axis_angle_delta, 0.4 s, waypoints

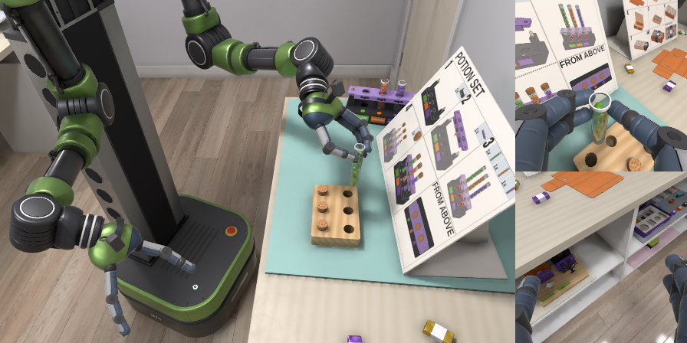R 401 -419 90, 76 -20 -62, -26 -97 0, 126, tips 0 -75 146, 12 74 147, -12 74 147. L 639 -29 177, 82 -37 -45, -41 -91 0, 13, tips 0 15 144, 12 -15 145, -12 -17 146. Base. Camera 753 -617 705, -37 61 -70, 89 44 -8

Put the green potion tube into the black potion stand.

right position: 0.0 0.0 0.0; index: 0.0 0.0 0.0; middle: 0.0 0.0 0.0
left position: -3.5 18.0 1.0; rotation: 0.12 0.04 0.99 10.2; gripper: 0.0; thumb: 0.0 -0.8 -0.3; index: 0.0 0.6 -0.2; middle: 0.0 0.9 -0.3
